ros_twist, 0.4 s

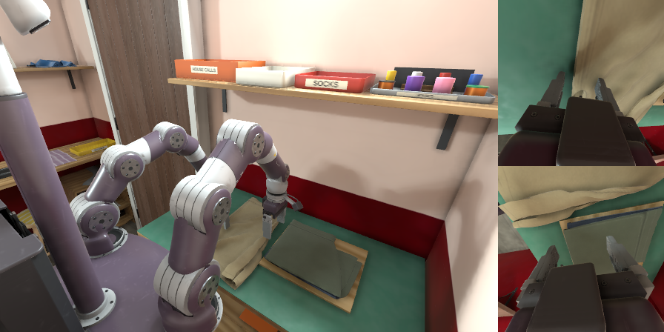R 470 -177 147, -1 -1 -100, 100 -1 -1, 94. L 483 94 27, 0 -15 -99, -1 -99 15, 60. Base. Camera -146 -471 717, 75 50 -43, 55 -83 1

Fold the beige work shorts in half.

right_twist: {linear: {x: 0.000, y: 0.000, z: 0.000}, angular: {x: 0.00, y: 0.00, z: 0.00}}
right_gripper: {position: 0.094}
left_twist: {linear: {x: -0.001, y: 0.000, z: -0.024}, angular: {x: 0.00, y: 0.00, z: 0.00}}
left_gripper: {position: 0.060}
cmd_vel: {linear: {x: 0.000, y: 0.000}, angular: {z: 0.000}}
